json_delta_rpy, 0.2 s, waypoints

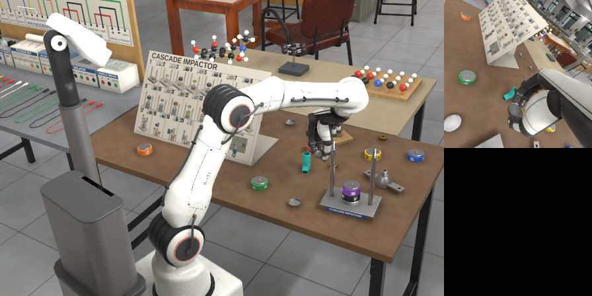R 675 -12 136, -1 1 -100, 50 86 0, 32, tips 21 40 176, 34 93 178, 9 93 178, -14 59 83, -31 59 75. Base. Camera -578 -875 1083, 59 62 -52, 69 -72 -7

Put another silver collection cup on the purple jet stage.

{"arm": {"position": {"x": 13.5, "y": -42.6, "z": 10.0}, "rotation": {"roll": -0.3, "pitch": -0.3, "yaw": 1.0}, "grip": 0.13, "thumb": {"thumb_x": 0.7, "thumb_y": 6.7, "thumb_z": -1.4}, "index": {"index_x": -0.6, "index_y": -3.7, "index_z": -0.8}, "middle": {"middle_x": 0.0, "middle_y": -3.5, "middle_z": -1.8}, "ring": {"ring_x": -0.3, "ring_y": 0.4, "ring_z": -0.4}, "little": {"little_x": 1.1, "little_y": -1.0, "little_z": 0.6}}, "base": {"forward": 0.0, "left": 0.2, "turn_left": 0.0}}
